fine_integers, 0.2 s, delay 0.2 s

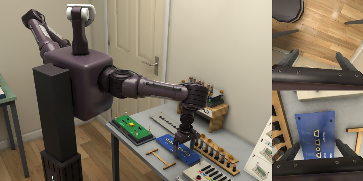R 391 -372 824, 0 0 -100, -96 27 0, 108. L 343 508 966, 0 0 -100, 0 100 0, 110. Base. Camera -716 -944 1741, 70 57 -42, 63 -77 1
39056,-37215,82366,18978,-25016,50,10830,34344,50762,96623,-18,-31389,34,11000,0,0,0

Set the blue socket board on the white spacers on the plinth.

39027,-37154,82041,18983,-25028,48,8830,34348,50784,96620,-17,-31381,53,11000,9,4,2
